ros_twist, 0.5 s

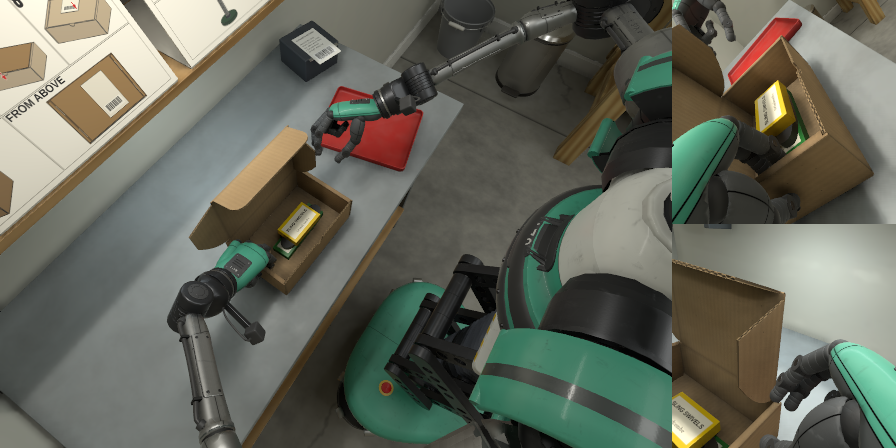R 483 -103 133, 4 61 -79, 93 27 25, 28, tips 15 25 125, 24 68 126, 6 69 125, -10 40 66, -21 39 59. L 470 169 45, 10 -18 -98, -1 98 -18, 3, tips 15 -41 123, 25 -59 124, 5 -60 124, -10 -43 56, -21 -42 51. Base. Camera 227 320 814, 20 -38 -90, -83 -55 5

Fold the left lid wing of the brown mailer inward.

right_twist: {linear: {x: -0.048, y: 0.010, z: -0.003}, angular: {x: -0.31, y: -0.46, z: 0.46}}
right_gripper: {position: 0.029}
right_thumb: {thumb_x: 0.000, thumb_y: 0.000, thumb_z: 0.000}
right_index: {index_x: 0.000, index_y: 0.000, index_z: 0.000}
right_middle: {middle_x: 0.000, middle_y: 0.000, middle_z: 0.000}
right_ring: {ring_x: 0.000, ring_y: 0.000, ring_z: 0.000}
right_little: {little_x: 0.000, little_y: 0.000, little_z: 0.000}
left_twist: {linear: {x: 0.000, y: 0.000, z: 0.000}, angular: {x: 0.00, y: 0.00, z: 0.00}}
left_gripper: {position: 0.000}
left_thumb: {thumb_x: 0.000, thumb_y: 0.000, thumb_z: 0.000}
left_index: {index_x: 0.000, index_y: 0.000, index_z: 0.000}
left_middle: {middle_x: 0.000, middle_y: 0.000, middle_z: 0.000}
left_ring: {ring_x: 0.000, ring_y: 0.000, ring_z: 0.000}
left_little: {little_x: 0.000, little_y: 0.000, little_z: 0.000}
cmd_vel: {linear: {x: 0.000, y: 0.000}, angular: {z: 0.000}}
